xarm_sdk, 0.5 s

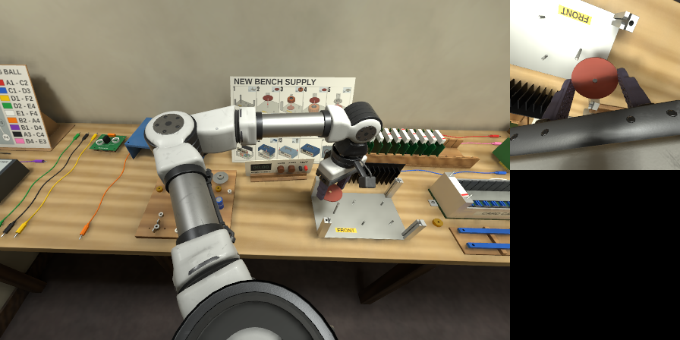R 617 -210 120, 0 0 -100, -49 87 0, 63. Base. Head 0 48. Camera 249 0 611, 67 0 -74, 0 -100 0
arm.set_servo_cartesian([617.1, -209.8, 119.6, 179.9, 0.2, -150.8])
arm.set_gripper_position(488)
base.move(0.0, 0.0, 0.0)
head.move(-0.1, 48.1)

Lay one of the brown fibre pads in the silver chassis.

arm.set_servo_cartesian([607.9, -242.0, 94.7, 180.2, 0.1, -150.8])
arm.set_gripper_position(425)
base.move(-0.1, -0.2, 0.0)
